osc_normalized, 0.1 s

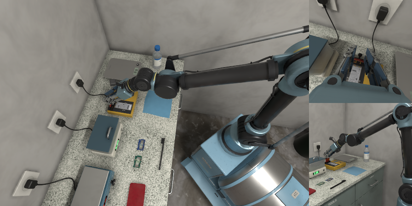R 804 541 121, 45 60 -66, 77 -64 -6, 32. Camera 333 595 843, 38 -28 -88, -57 -82 1

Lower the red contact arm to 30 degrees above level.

[0.024, 0.026, -0.036, -0.001, 0.005, -0.001, 0.47]
